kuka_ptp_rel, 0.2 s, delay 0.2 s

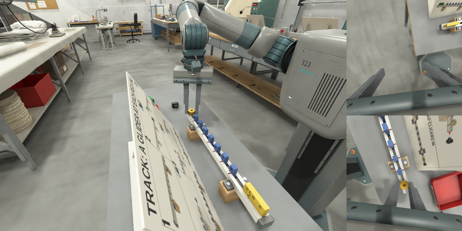R joints 118 33 -109 118 -71 77 12, 503 -131 82, 0 0 -100, 92 -39 0, 27. L joints 19 125 -2 118 128 -90 22, 348 492 240, 0 0 -100, 0 -100 0, 128. Torso joints 564. Base. Camera 686 381 416, -18 -82 -55, -97 23 -3

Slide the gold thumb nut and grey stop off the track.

R: PTP_REL {A1 0.25, A2 0.62, A3 -0.36, A4 -0.27, A5 0.43, A6 0.29, A7 -2.69}
R: GRIP(0.0)
